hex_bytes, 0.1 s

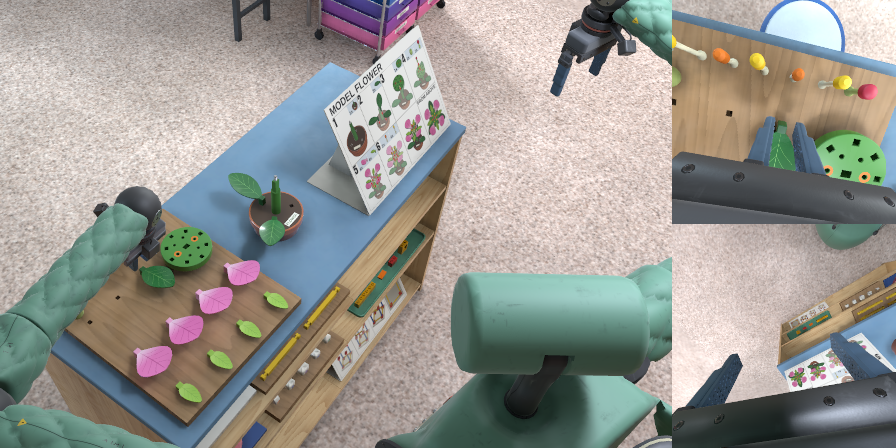R 536 864 1117, 0 100 0, -80 0 -60, 110. L -364 1226 889, -18 98 12, 58 0 81, 24. Camera 1293, 4 77 64, 100 -5 0

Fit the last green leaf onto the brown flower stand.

8048007FF8008008000007ED80184F7EB80A7F9C8C
